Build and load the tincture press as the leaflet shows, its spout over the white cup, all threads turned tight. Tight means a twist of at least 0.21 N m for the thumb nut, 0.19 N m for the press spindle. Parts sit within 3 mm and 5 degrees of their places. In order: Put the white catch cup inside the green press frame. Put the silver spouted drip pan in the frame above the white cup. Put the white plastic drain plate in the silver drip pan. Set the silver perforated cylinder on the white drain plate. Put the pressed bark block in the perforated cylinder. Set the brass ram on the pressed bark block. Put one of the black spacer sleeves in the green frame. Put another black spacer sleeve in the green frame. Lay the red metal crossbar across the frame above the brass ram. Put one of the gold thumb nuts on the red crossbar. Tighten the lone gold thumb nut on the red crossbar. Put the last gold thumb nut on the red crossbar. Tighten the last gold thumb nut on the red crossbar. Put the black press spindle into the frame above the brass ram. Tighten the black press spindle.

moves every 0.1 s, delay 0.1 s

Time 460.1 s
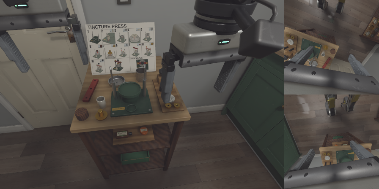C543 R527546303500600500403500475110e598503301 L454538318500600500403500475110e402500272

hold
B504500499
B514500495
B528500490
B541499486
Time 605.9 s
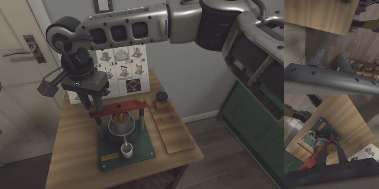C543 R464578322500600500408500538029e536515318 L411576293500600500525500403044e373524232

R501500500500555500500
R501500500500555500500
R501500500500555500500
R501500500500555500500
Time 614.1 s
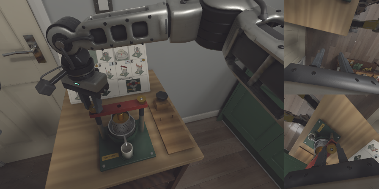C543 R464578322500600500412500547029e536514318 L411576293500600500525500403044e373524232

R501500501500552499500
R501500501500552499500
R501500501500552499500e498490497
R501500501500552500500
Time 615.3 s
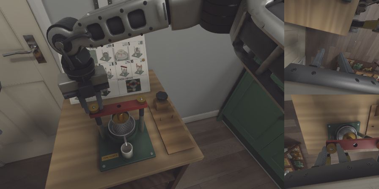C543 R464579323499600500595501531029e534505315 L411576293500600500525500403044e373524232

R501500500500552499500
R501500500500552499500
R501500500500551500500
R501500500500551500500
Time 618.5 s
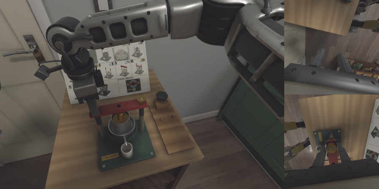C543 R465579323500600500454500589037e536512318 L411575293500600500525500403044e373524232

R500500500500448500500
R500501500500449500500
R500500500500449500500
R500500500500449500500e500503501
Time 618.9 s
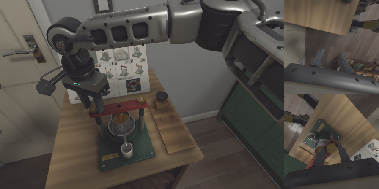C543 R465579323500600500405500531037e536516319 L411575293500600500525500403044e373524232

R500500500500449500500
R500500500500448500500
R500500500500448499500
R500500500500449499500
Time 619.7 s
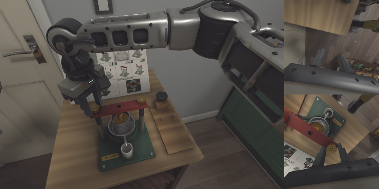C543 R464579322500600500461500408037e536520319 L411576293500600500525500403044e373524232

hold
hold
R500500500500500500481
hold
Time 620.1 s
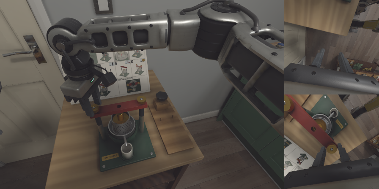C543 R465579322500600500474500403037e537520319 L411576293500600500525500403044e373524232

hold
hold
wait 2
R500500501500508500500
R500500501500519500500
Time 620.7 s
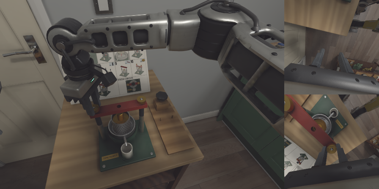C543 R465579322500600500475500403029e536520319 L411576293500600500525500403044e373524232

R500500501500534500500e500494499
R500500501500546500500
R500500501500553500500
R500500501500554500500
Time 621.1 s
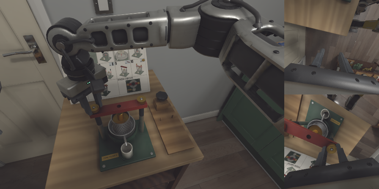C543 R464579322500600500434500425029e536518319 L411576293500600500525500403044e373524232

R500500501500554500500
R500500501500555500500
R501500501500555500500
R501500501500554500500e499491498
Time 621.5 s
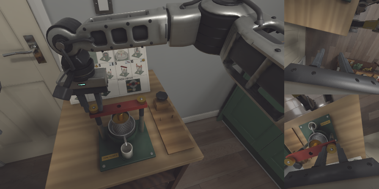C543 R464579322500600500400500497029e536517319 L411576293500600500525500403044e373524232

R501500501500554500500
R501500501500555500500
R501500501500555500500
R501500501500554499500
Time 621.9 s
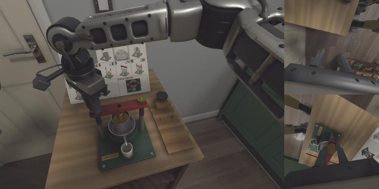C543 R464579322500600500429500570029e536514318 L411575293500600500525500403044e373524232

R501500501500554499500
R501500501500555500500
R501500501500555500500
R501500500500554499500e498488496
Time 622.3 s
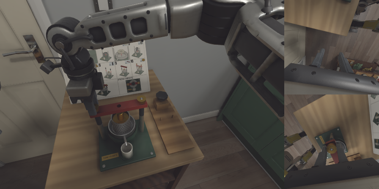C543 R464579322499600500502500600029e536511317 L411575293500600500525500403044e373524232

R501500500500554499500
R501500500500554499500
R501500500500554500500
R501500500500552500500
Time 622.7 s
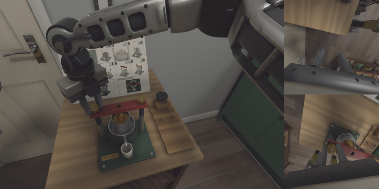C543 R464579322500600500574500567029e534507316 L411576293500600500525500403044e373524232

R501500500500539500500
R501500500500526500500
R501500500500520500500
R501500501500519499500
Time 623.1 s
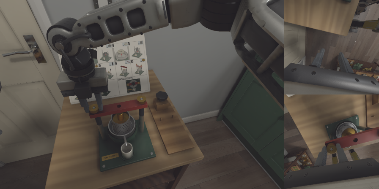C543 R464579322499600500599501514029e534505315 L411576293500600500525500403044e373524232

R501500500500519499500
R501500500500518500500
R501500500500518500500
R501500500500519500500
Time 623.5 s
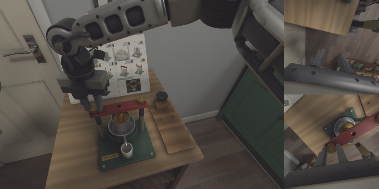C543 R464579322500600500599500490029e533503314 L411576293500600500525500403044e373524232

R501500501500520500500
R501500501500520499500
R501500500500520499500
R501500500500518500500
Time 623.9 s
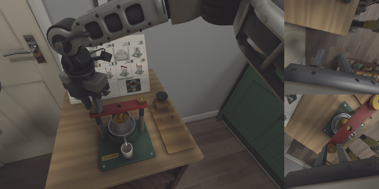C543 R464579323499600500593501463030e533502313 L411576293500600500525500403044e373524232

R500500500500511500500
hold
R500500499
hold
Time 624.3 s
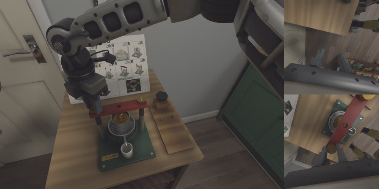C543 R465579323500600500583500445029e532501313 L411576293500600500525500403044e373524232

R500500499500501500500
R500500499500508500500
R500500499500514500500
R500500500500513500500
R501500501500509500500
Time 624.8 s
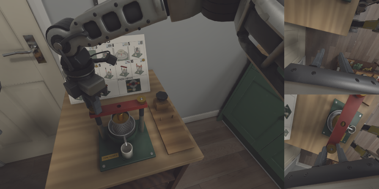C543 R464579322500600500577500436029e532500313 L411576293500600500525500403044e373524232

R501500501500506500500
hold
hold
R501500501500501500510
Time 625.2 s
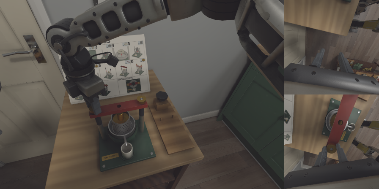C543 R464579322500600500572500430029e532500312 L411576293500600500525500403044e373524232

hold
hold
hold
hold
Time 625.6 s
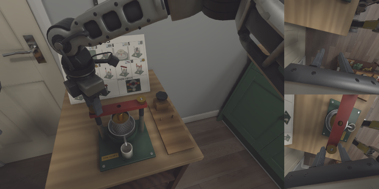C543 R465579323500600500571500430039e532500312 L411576293500600500525500403044e373524232

hold
R500491499
R500482501500497500503
R504482507500485500500
R510487516500473500503
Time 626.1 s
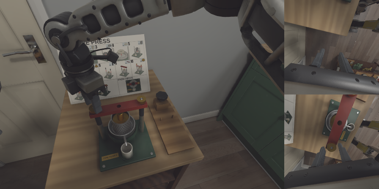C543 R465575323500600500572500431042e533498312 L411576293500600500525500403044e373524232

R517494529500470500500
R523500539500472500503
R527505544500472500500
R529507544500471500504
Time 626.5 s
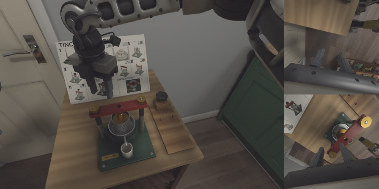C543 R472572334500600500594500466048e540501315 L411576293500600500525500403044e373524232

R531509540500468500500
R534511536500465500504e520512506
R538514531501464500500
R541516527501465500504
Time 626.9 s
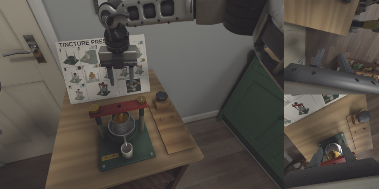C543 R485576352500600499599501513056e548508319 L411576293500600500525500403044e373524232

R543519521500466500500
R544521518500467500500
R544523514501469500500
R544525512501472500506
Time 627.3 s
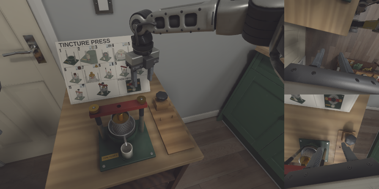C543 R502583361500600500584501555060e562514320 L411576293500600500525500403044e373524232

R539528511500470500500
R532529509500468499500
R520525505500472499500
R509519502500478500500
